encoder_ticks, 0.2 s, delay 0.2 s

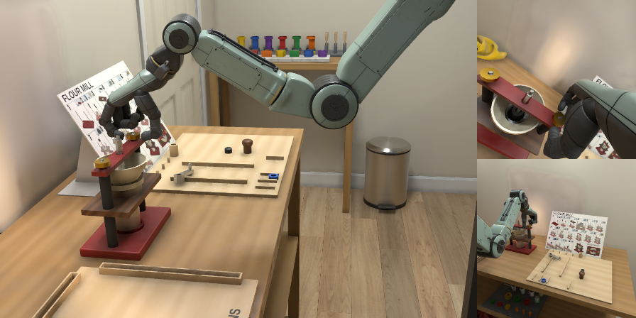R joints -50 31 91 -8 -86 11, 523 510 190, 0 0 -100, 80 60 0, 24, tips 22 26 129, 22 86 130, 8 53 89, -13 49 80. Torso joints 741. Base. Camera -524 1048 582, 73 -58 -36, -63 -77 -3
1482,2402,3088,1960,1067,2170,24,22,26,129,22,86,130,8,53,89,-13,49,80,741,0,0,2048

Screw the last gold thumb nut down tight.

1486,2402,3088,1963,1068,2168,24,22,26,128,22,86,130,8,53,90,-13,49,79,741,0,0,2048
